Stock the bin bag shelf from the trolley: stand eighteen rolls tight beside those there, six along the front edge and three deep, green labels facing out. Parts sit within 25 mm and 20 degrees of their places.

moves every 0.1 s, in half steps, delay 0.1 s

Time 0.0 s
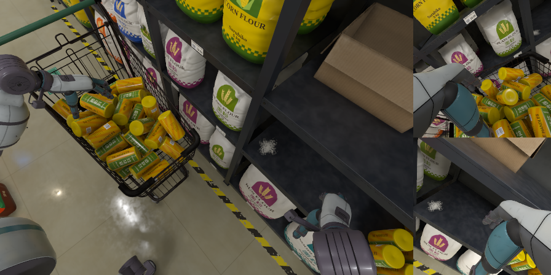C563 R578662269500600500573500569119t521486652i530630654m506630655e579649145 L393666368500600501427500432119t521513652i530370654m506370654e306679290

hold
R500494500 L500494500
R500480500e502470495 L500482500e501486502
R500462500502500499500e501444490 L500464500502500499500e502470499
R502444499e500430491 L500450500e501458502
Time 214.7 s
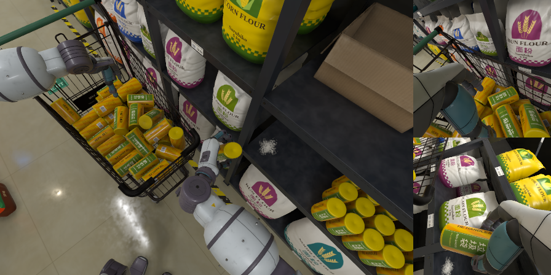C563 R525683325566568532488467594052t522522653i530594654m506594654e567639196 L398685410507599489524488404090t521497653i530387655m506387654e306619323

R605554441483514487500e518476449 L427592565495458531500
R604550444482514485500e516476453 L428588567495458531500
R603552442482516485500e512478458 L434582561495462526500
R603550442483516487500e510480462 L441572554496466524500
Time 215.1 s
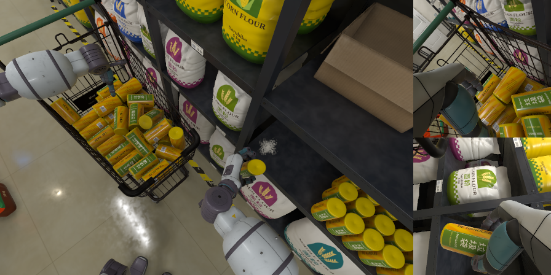C563 R546693314574565518495479598052t522522653i530594654m506594654e570635187 L384702422493598484551490414090t521497653i530387655m506387654e317624327

R606550443483514487500e509482464 L450560544498470520500
R605552441483514487500e506486468 L461550533498478515500
R606550443483514484500e504488472 L474530523500486512500
R606552443483514484500e503490477 L490514511501494506500
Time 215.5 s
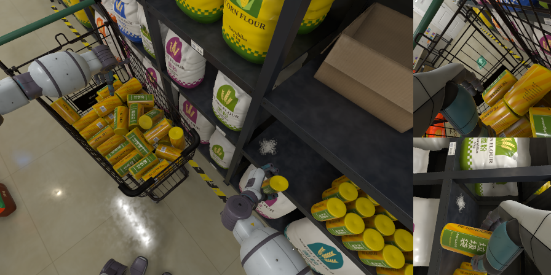C563 R569704301582558502504491600052t522522653i530594654m506594654e572631179 L374713430485596478567494426090t521497653i530387655m506387654e331629332

R606546466487512489500t500520497m501493499e502494492
R610532508491508494500e501500513
R611518548495504496500e500504535
R608510570e498506550
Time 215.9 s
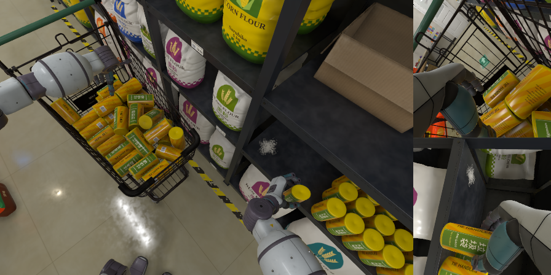C563 R593713298586551491511500599052t522522653i530595654m506594654e572630178 L373714431484596479568496427090t521497653i530387655m506387654e335629332

R606508579e495508557
R604504580e492508561 L500500500
R595506571e491510562
R583504564e488510558
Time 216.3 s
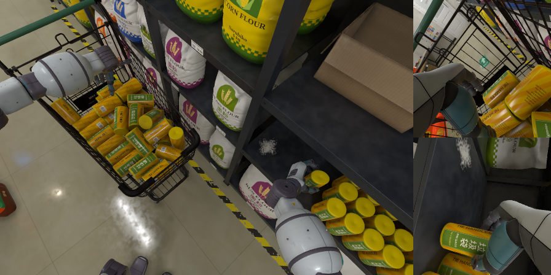C563 R618715315586550489512500599052t522522653i530595654m506594655e571633193 L373714431483596479568496427090t521497653i530387655m506387654e334629332

R567502553e491506550
R548500541
R528500527
R510498513
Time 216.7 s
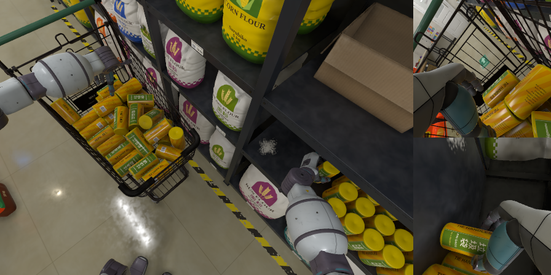C563 R630716324586551490512500599052t522522653i530595654m506594655e569634202 L373714431483596479568496427090t521497653i530387655m506387654e334630332

hold
hold
hold
hold
hold
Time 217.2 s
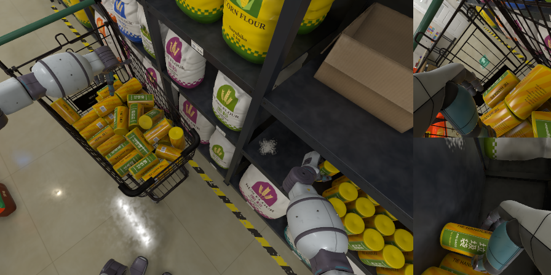C563 R630716324586551491511500599052t522522653i530595654m506594655e569634203 L373714431484596479568496427090t521497653i530387655m506387654e334630332

R499498503 L498498501
hold
hold
hold
R516502500498498501500 L509498480502508496500t500502500i500499500m500499500
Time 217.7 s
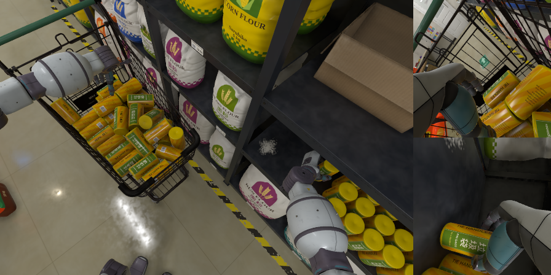C563 R630716325586551491511500599052t522522653i530595654m506594655e568634203 L373714431484596479568496427090t521497653i530387655m506387654e334629332

R532504502498494501500 L518494461505518492500t500505500i500495500m500495500
R540504501500494500500 L525490436510528489500t500509500i500492500m500492500
R539506500500494500500 L531486420512534486500t500510500i500492500m500490500
R532510499 L536486406514540480500t500511499i500490500m500489500
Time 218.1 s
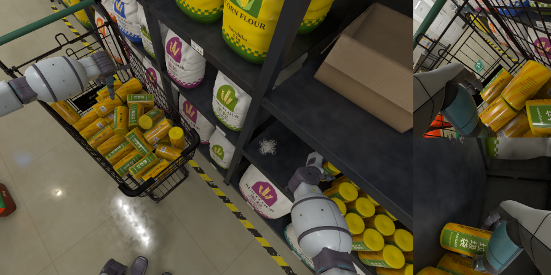C563 R635717325586551493508501600052t522522653i530595654m506594655e568634204 L377713424485598485559496419099t521502653i530382655m506382655e323629328

R523512500 L541484401513544478500t500510498i500489498m500489499
R510508501 L536486406511540479500t500511496i500489496m500489497
R503504498 L532488418509534480500t500510495i500489495m500489495e428474462
L526492435506528482500t500512493i500489493m500489493
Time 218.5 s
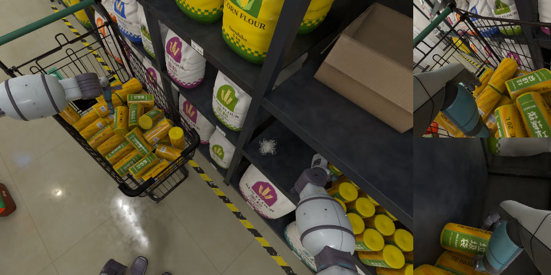C563 R641719325586551494507501600052t522522653i530594654m506594655e567635205 L386709402497600499529500404119t521517651i530368652m506367653e299625316

L520492453503522486500t501511492i500488492m500489492
L512496474500512493500t497511493i500489492m500489492
Lt500508495
R499504503
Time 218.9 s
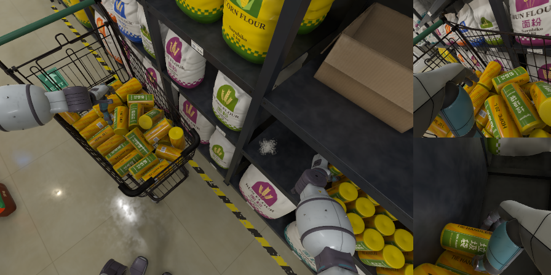C563 R641719325586551494507501600052t521522653i530594654m506594655e567635205 L390707394505600502516501401119t520530642i530353643m506353643e294623313

hold
hold
hold
L505524504502500499500
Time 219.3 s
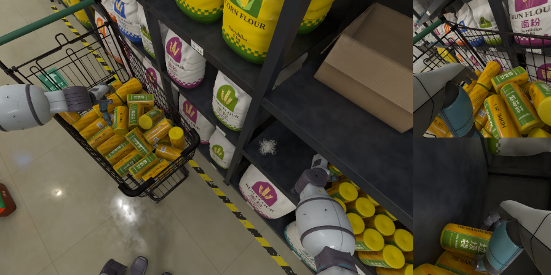C563 R641719325586551494507501600052t521522653i530594654m506594655e567635205 L390708394505600502517501401119t521533640i530351641m506351642e293623313

L509550506503502501500
L510580505
L511592507e529540501
L509594504502500499500e529540501
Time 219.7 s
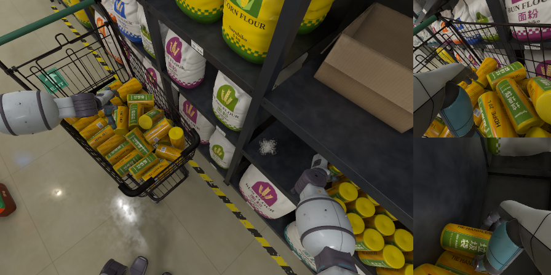C563 R641719325586551494507501600052t521522653i530594654m506594655e567635205 L391720395504600502516502401119t521533640i530351641m506351642e297628313

L505580504e525536499
Rt503521496i499489498 L503566501e520530498
L504544502
L500522500
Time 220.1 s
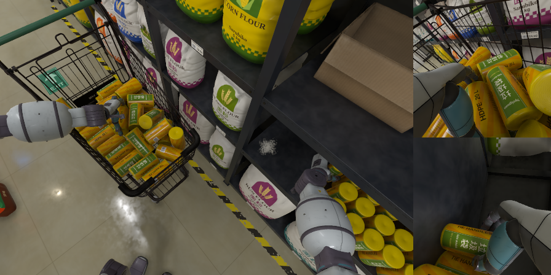C563 R641719325586551494507501600052t521522653i530594654m506594655e567635205 L393736396505600503516502401119t521533640i530351641m506351642e302635313

L500508500
hold
hold
hold
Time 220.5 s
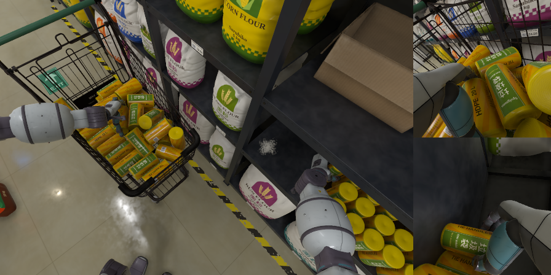C563 R641719325586551494507501600052t521522653i529594654m506594655e567635205 L393737396505600503516503401119t521533640i530351641m506351642e303637313

hold
hold
hold
hold
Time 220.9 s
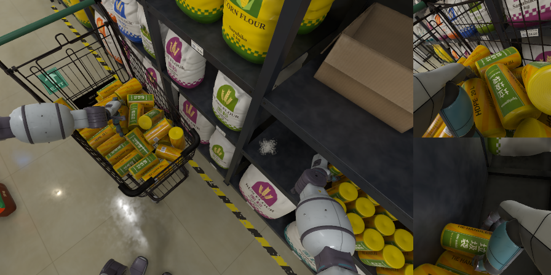C563 R641719325586551494507501600052t521522653i529594654m506594655e567635205 L393737396505600503516503401119t521533640i530351641m506351642e303637313

hold
Rt502513498i500494499m500495499 Lt500497502i499504503m500503503
Rt500502500i500499500m500499500 Lt500494503i499506504m500505504
Rt500499500i500501500m500501500 Lt500496502i500502501m500505504
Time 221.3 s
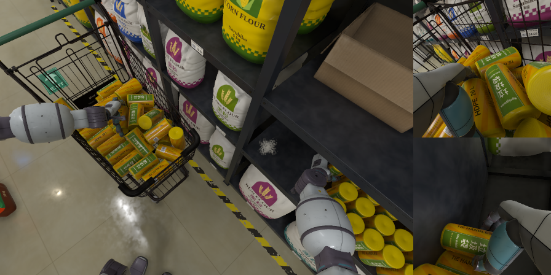C563 R641719325586551494507501600053t521521653i529595654m506594655e567635205 L393737396505600503516503401119t521532641i530353643m506353644e303637313

L500502500t500501499m500506504
Rt500501500i500501500m500501500 Lm500505504
Rt500501500i500501500m500501500 Lm500505504
Rt501498500i500504500m500504500 Lm500506503
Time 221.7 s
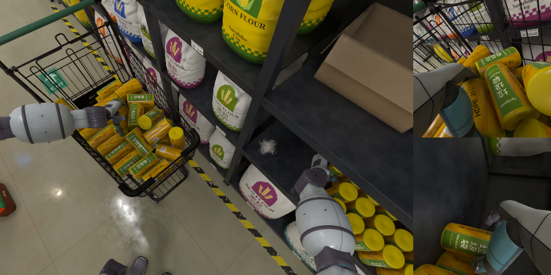C563 R641719325586551494507501600058t520518653i529597654m506596655e567635205 L393737396505600503516502401119t521532641i530353642m506358648e303637313

Rt501494500i500508500m500509500 Lt500497502i500502501m500502500
Rt501490500i500513500m500512499 Lt500492504i499506502m500503499
Rt501490500i500509501m500509500 Lt500487506i499509504m500504500
Rt500495500i500504500 Lm500505501
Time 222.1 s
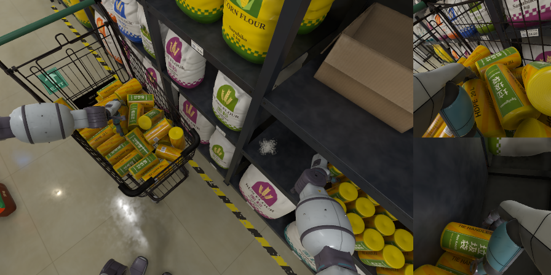C563 R641720325586551494507501600076t521510653i529607654m506606654e567635206 L393737396505600503516503401119t521528643i530356644m506360649e303637313

Rm500501500 Lt500490504i500507503m500507502
Lt501491503i500507503
Li500507503m500507502
Li500506503
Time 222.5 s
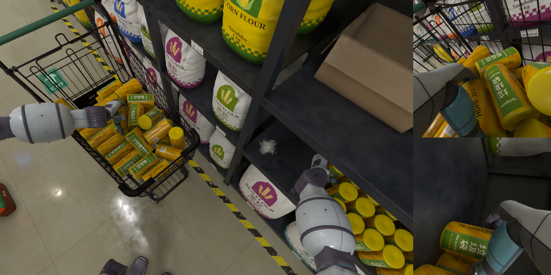C563 R641719325586551494507501600081t521507653i529609654m506608654e567635206 L393737396505600503516502401119t521521646i530360646m505364650e303637313

Lt500494502m500506502
Lt499496502i499506503
Lt499496502m501506502
Li499507503m501506502
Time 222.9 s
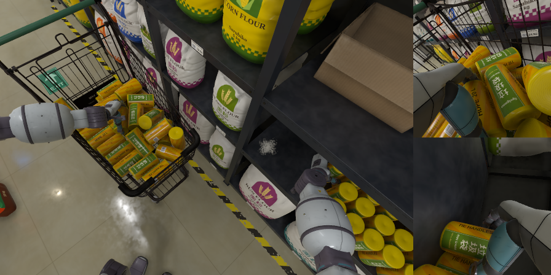C563 R641719325586551494507501600081t521507653i529609654m506608654e567635206 L393737396505600504516503401119t521517648i530362647m505366651e303637313

Lt499495501i500508503m501506502
R503502501
hold
R500500500 Lt500497501i500506503m500505501
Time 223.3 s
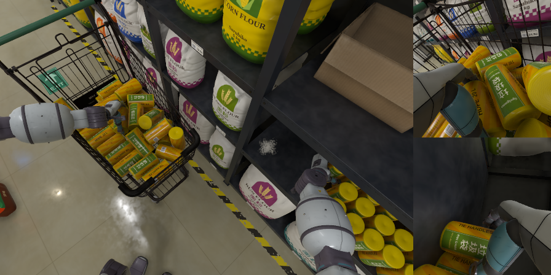C563 R641720325586551494507501600081t521507653i529609654m506608654e567635206 L393737396505600504516503401119t521515648i530365648m506369652e303637313

hold
hold
Lt500497501i499507502m500505501
hold
hold
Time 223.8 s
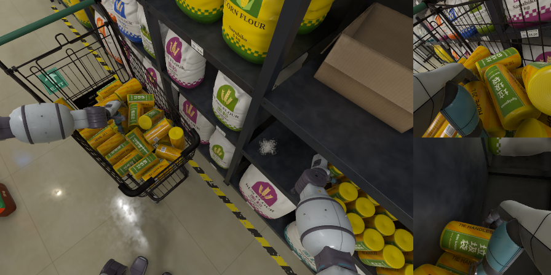C563 R641720325586551494507501600081t521507653i529609654m506608654e567635206 L393737396505600504516503401119t521514649i530366649m506370653e303637313

L499484498t500499500i500502501m500502500
L499462498t500501500i500499500m500499500
L497432499t500501499i501497499m500498499
L495414499t500502499m500498499
